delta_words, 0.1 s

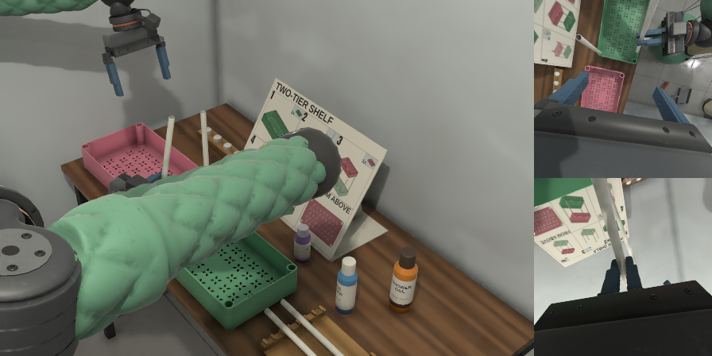R -224 926 1237, 55 10 83, -82 -15 56, 12. L -272 752 1359, 19 95 -23, -77 0 -63, 110. Base. Camera 1879, 0 60 80, 100 0 0

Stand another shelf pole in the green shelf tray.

R left 35 down 3 away 19 tipaway 1 ccw 7 tipright 7 close 11 L right 0 B500500500
